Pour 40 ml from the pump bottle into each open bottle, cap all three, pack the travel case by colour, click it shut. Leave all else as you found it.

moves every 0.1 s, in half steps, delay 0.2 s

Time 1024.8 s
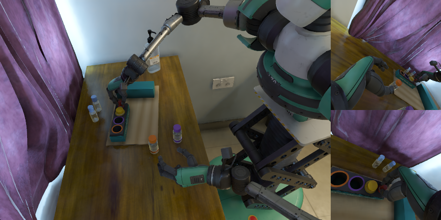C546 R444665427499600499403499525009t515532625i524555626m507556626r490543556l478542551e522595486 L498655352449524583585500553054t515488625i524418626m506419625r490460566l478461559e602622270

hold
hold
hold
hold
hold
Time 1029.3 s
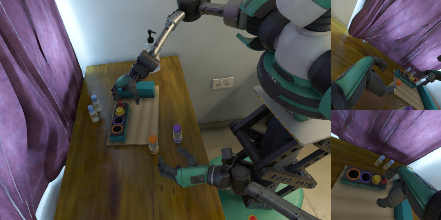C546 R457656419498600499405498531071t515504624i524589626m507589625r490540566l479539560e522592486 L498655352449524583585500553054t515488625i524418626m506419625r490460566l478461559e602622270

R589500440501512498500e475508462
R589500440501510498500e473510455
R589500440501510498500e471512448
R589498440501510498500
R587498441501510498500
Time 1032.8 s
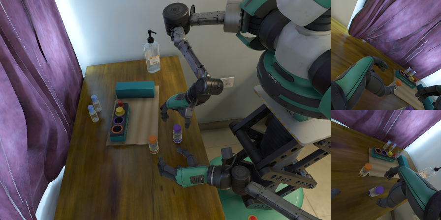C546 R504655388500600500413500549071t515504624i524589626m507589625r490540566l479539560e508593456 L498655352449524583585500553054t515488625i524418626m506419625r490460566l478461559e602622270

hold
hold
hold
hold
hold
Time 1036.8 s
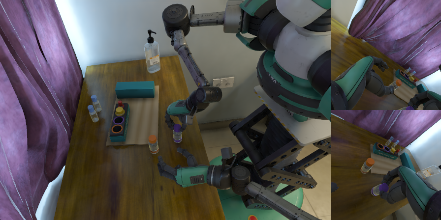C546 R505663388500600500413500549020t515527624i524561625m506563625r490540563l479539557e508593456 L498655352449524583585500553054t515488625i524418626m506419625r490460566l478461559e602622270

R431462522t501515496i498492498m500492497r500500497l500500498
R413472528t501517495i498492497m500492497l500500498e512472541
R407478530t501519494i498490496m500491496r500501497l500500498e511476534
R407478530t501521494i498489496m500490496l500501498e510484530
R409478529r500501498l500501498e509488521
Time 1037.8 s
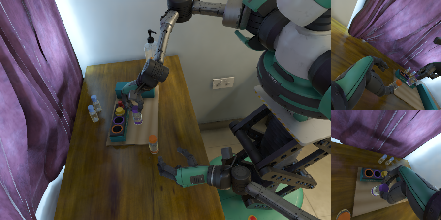C546 R463648401500600500413500549020t515527624i523560625m506563625r490542557l478541551e512584469 L498655352449524583585500553054t515488625i524418626m506419625r490460566l478461559e602622270

R423490522
R453510514
R482526505
R498522501
Rt502515496i499493498m500492497
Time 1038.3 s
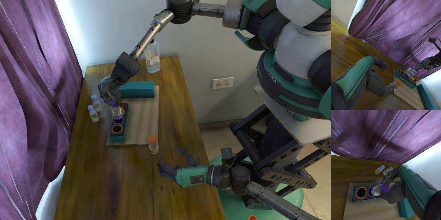C546 R444648407500600500413500549020t515527624i523560625m506563625r490543556l478542551e511585467 L498655352449524583585500553054t515488625i524418626m506419625r490460566l478461559e602622270

hold
hold
Rt501515496
hold
hold
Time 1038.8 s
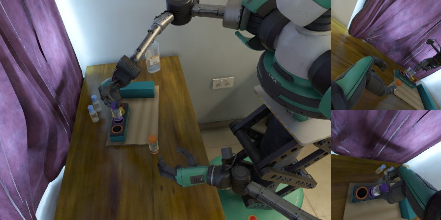C546 R444649407499600500413500549021t515526624i524560625m506563625r490543556l478542551e511586467 L498655352449524583585500553054t515488625i524418626m506419625r490460566l478461559e602622270

hold
hold
hold
hold
hold
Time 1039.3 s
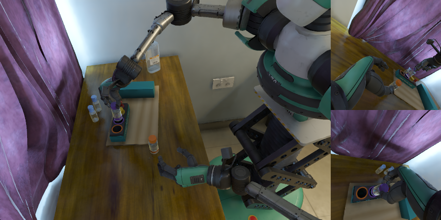C546 R444649407499600500413500549021t515526624i524560625m506563625r490543556l478542551e511586467 L498655352449524583585500553054t515488625i524418626m506419625r490460566l478461559e602622270

hold
hold
hold
hold
hold
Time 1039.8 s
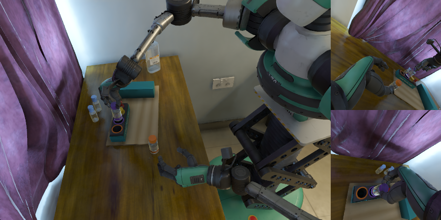C546 R444649407499600500413500549021t515526624i524560625m506563625r490543556l478542551e511586467 L498655352449524583585500553054t515488625i524418626m506419625r490460566l478461559e602622270

hold
hold
hold
hold
hold
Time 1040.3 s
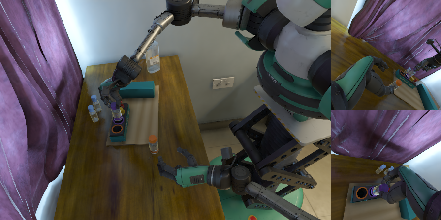C546 R444649407499600500413500549021t515526624i524560625m506563625r490543556l478542551e511586467 L498655352449524583585500553054t515488625i524418626m506419625r490460566l478461559e602622270

hold
hold
hold
hold
hold
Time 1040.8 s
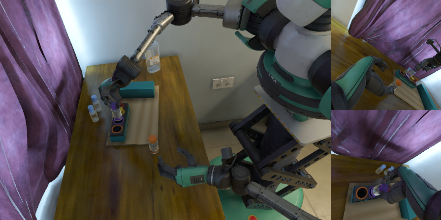C546 R444649407499600500413500549021t515526624i524560625m506563625r490543556l478542551e511586467 L498655352449524583585500553054t515488625i524418626m506419625r490460566l478461559e602622270

hold
hold
hold
hold
hold
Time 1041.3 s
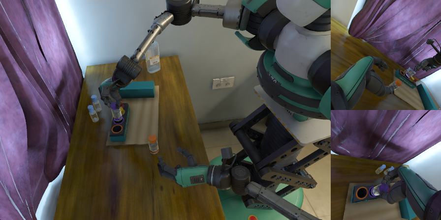C546 R444649407499600500413500549021t515526624i524560625m506563625r490543556l478542551e511586467 L498655352449524583585500553054t515488625i524418626m506419625r490460566l478461559e602622270

hold
hold
hold
hold
hold
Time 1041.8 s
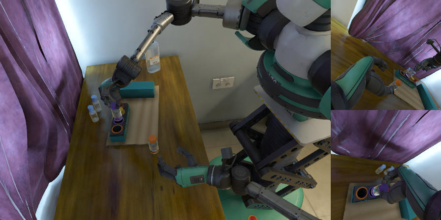C546 R444649407499600500413500549021t515526624i524560625m506563625r490543556l478542551e511586467 L498655352449524583585500553054t515488625i524418626m506419625r490460566l478461559e602622270

hold
hold
hold
hold
hold
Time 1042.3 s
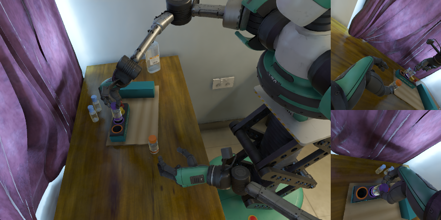C546 R444649407499600500413500549021t515526624i524560625m506563625r490543556l478542551e511586467 L498655352449524583585500553054t515488625i524418626m506419625r490460566l478461559e602622270

hold
hold
hold
hold
hold
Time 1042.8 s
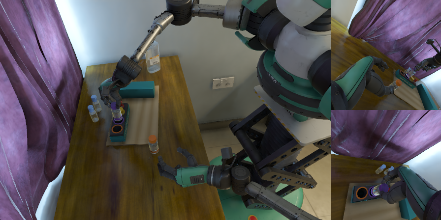C546 R444649407499600500413500549021t515526624i524560625m506563625r490543556l478542551e511586467 L498655352449524583585500553054t515488625i524418626m506419625r490460566l478461559e602622270

hold
hold
hold
hold
hold
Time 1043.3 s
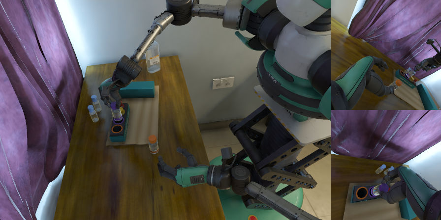C546 R444649407499600500413500549021t515526624i524560625m506563625r490543556l478542551e511586467 L498655352449524583585500553054t515488625i524418626m506419625r490460566l478461559e602622270

hold
hold
hold
hold
hold
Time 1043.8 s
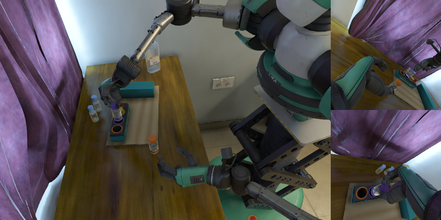C546 R444649407499600500413500549021t515526624i524560625m506563625r490543556l478542551e511586467 L498655352449524583585500553054t515488625i524418626m506419625r490460566l478461559e602622270

hold
Rt500515497i499493498
hold
hold
hold
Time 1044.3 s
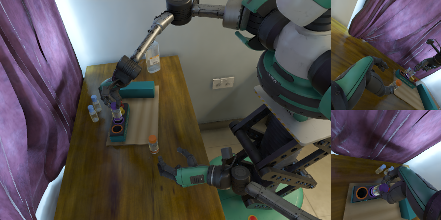C546 R444649407499600500413500549021t515526624i524560625m506563625r490543556l478542551e511586467 L498655352449524583585500553054t515488625i524418626m506419625r490460566l478461559e602622270

hold
hold
hold
hold
hold
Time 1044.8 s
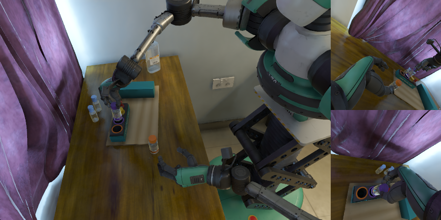C546 R444649407499600500413500549021t514526625i524560625m506563625r490543556l478542551e511586467 L498655352449524583585500553054t515488625i524418626m506419625r490460566l478461559e602622270

hold
R501506498
R501514496
R501518496
R501516498t502516496
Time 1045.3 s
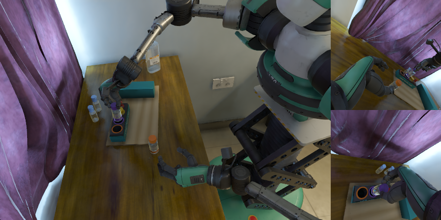C546 R444651407499600500413500549021t514526625i524560625m506563625r490543556l478542551e511586467 L498655352449524583585500553054t515488625i524418626m506419625r490460566l478461559e602622270

R501510498
hold
R500498500
hold
hold
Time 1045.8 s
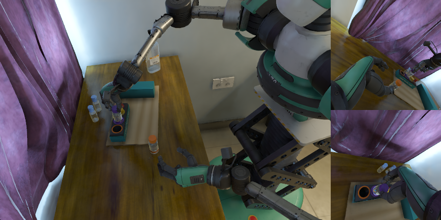C546 R444653406499600500413500549021t515526625i524560626m506563625r490543556l478542551e511588466 L498655352449524583585500553054t515488625i524418626m506419625r490460566l478461559e602622270

hold
hold
hold
hold
hold
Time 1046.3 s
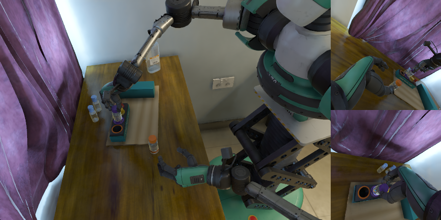C546 R444653406499600500413500549021t515526625i524560626m506563625r490543556l478542551e511588466 L498655352449524583585500553054t515488625i524418626m506419625r490460566l478461559e602622270

hold
hold
hold
hold
hold
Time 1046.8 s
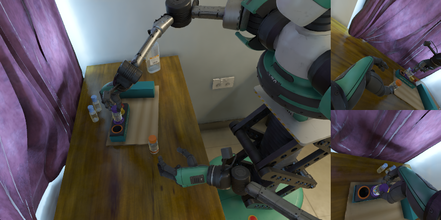C546 R444653406499600500413500549021t515526625i524560626m506563625r490543556l478542551e511588466 L498655352449524583585500553054t515488625i524418626m506419625r490460566l478461559e602622270

hold
hold
hold
hold
hold
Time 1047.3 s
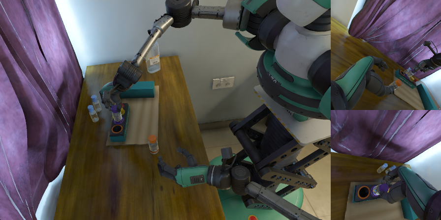C546 R444653406499600500413500549021t515526625i524560626m506563625r490543556l478542551e511588466 L498655352449524583585500553054t515488625i524418626m506419625r490460566l478461559e602622270

hold
hold
hold
hold
hold
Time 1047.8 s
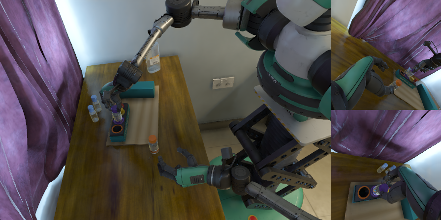C546 R444653406499600500413500549021t515526625i524560626m506563625r490543556l478542551e511588466 L498655352449524583585500553054t515488625i524418626m506419625r490460566l478461559e602622270

Rt503516496i499494498
hold
hold
hold
hold
